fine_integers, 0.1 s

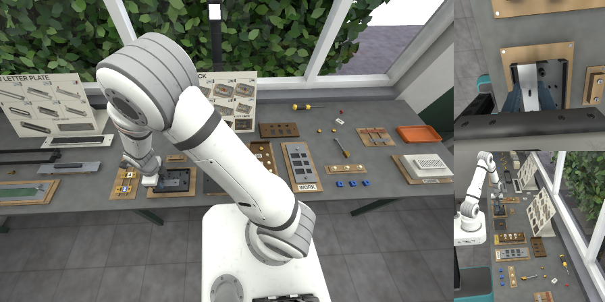R 298 401 57, 0 1 -100, 100 -3 0, 29. Base. Camera -7 145 742, 54 -4 -84, -7 -100 0
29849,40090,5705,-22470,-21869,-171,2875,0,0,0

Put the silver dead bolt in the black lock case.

29784,40142,5033,-22460,-21869,-179,0,5,0,1
